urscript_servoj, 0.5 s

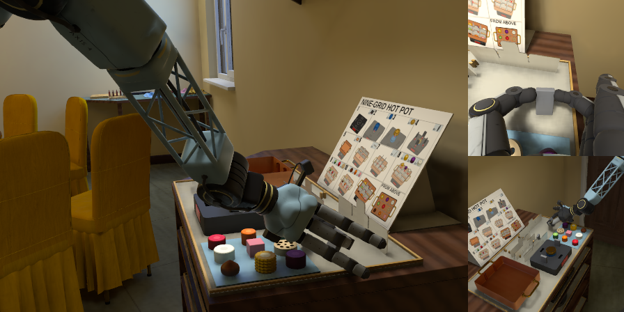R joints 66 73 44 110 -5 -38 37, 796 -315 52, 84 -13 -53, -14 -99 2, 29, tips 0 -28 157, 30 105 172, 0 24 160, -30 105 172. Torso joints 587. Camera 254 -1009 424, 40 89 -23, 90 -42 -4
servoj([1.1439, 1.2812, 0.7764, 1.9277, -0.0891, -0.6550, 0.6440])
rq_move(207)
set_thumb([0.000, -0.028, 0.157])
set_index([0.030, 0.105, 0.172])
set_middle([0.000, 0.024, 0.160])
set_ring([-0.030, 0.105, 0.172])
set_torso([0.587])

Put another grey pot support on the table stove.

servoj([1.1851, 1.3355, 0.8026, 1.9423, -0.1853, -0.7182, 0.6572])
rq_move(231)
set_thumb([0.000, -0.023, 0.155])
set_index([0.030, 0.109, 0.169])
set_middle([0.000, 0.014, 0.156])
set_ring([-0.030, 0.109, 0.169])
